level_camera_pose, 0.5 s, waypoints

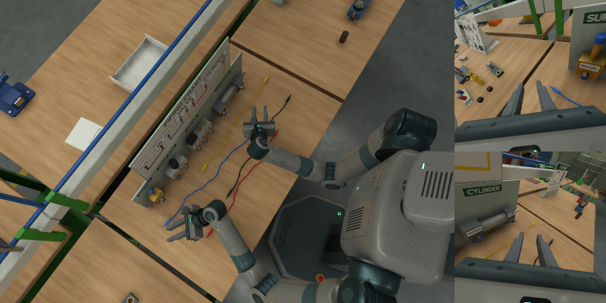R 90 1302 606, 8 50 86, 99 -13 -1, 34. L -285 1333 77, -74 62 -27, -16 23 96, 34. Base. Camera 1467, -4 95 30, 100 4 0
R523826401508550586599487499034 L429833269426562473484523596034 B500500500

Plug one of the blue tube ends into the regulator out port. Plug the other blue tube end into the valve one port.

R510846376511578562599500483034 L429846279436572474463500593034
